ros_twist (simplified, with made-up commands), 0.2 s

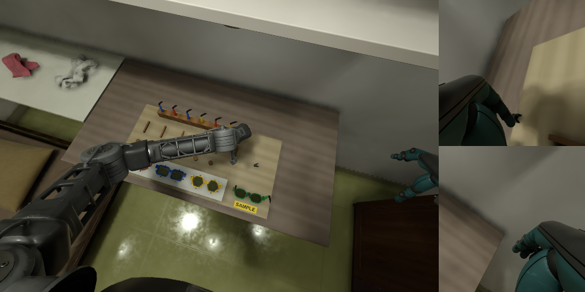R 449 -410 341, 0 0 -100, 100 0 0, 96, tips 15 -12 123, 21 106 124, 4 106 125, -13 107 122. L 553 35 72, 21 22 -95, -74 67 0, 18, tips 15 -24 124, 15 -70 126, 6 -44 75, -10 -40 66. Base. Head 17 69. Camera 213 16 821, 35 11 -93, 30 -96 0

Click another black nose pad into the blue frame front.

right_twist: {linear: {x: 0.000, y: 0.000, z: 0.000}, angular: {x: 0.00, y: 0.00, z: 0.00}}
right_gripper: {position: 0.096}
right_thumb: {thumb_x: 0.000, thumb_y: 0.000, thumb_z: 0.000}
right_index: {index_x: 0.000, index_y: 0.000, index_z: 0.000}
right_middle: {middle_x: 0.000, middle_y: 0.000, middle_z: 0.000}
right_ring: {ring_x: 0.000, ring_y: 0.000, ring_z: 0.000}
left_twist: {linear: {x: 0.176, y: -0.068, z: -0.043}, angular: {x: 0.09, y: -0.09, z: 0.34}}
left_gripper: {position: 0.018}
left_thumb: {thumb_x: 0.000, thumb_y: 0.000, thumb_z: 0.000}
left_index: {index_x: 0.000, index_y: 0.000, index_z: 0.000}
left_middle: {middle_x: 0.000, middle_y: 0.000, middle_z: 0.000}
left_ring: {ring_x: 0.000, ring_y: 0.000, ring_z: 0.000}
cmd_vel: {linear: {x: 0.000, y: 0.000}, angular: {z: 0.00}}
head: {pan: 0.00, tilt: 0.00}
